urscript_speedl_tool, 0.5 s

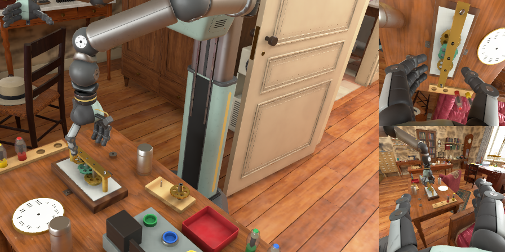R -536 434 1332, 35 7 -93, -93 -8 -35, 126, tips 0 -75 145, 23 74 147, 0 74 147, -23 74 147. L -235 653 914, 0 100 2, -62 2 -78, 70, tips 0 50 145, 23 -38 147, 0 -37 147, -23 -39 147. Base. Camera 791, 5 52 85, 99 -10 0

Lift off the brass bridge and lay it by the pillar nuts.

speedl(in_tool([0.000, 0.000, 0.000, 0.00, 0.00, 0.00]), a=5) # right
rq_move(0) # right
set_thumb([0.000, 0.000, 0.000]) # right
set_index([0.000, 0.000, 0.000]) # right
set_middle([0.000, 0.000, 0.000]) # right
set_ring([0.000, 0.000, 0.000]) # right
speedl(in_tool([0.025, 0.023, 0.004, -0.01, 0.00, 0.18]), a=5) # left
rq_move(171) # left
set_thumb([0.000, -0.028, 0.000]) # left
set_index([0.000, 0.013, 0.000]) # left
set_middle([0.000, 0.011, 0.000]) # left
set_ring([0.000, 0.015, 0.000]) # left
set_base([0.000, 0.000, 0.000])
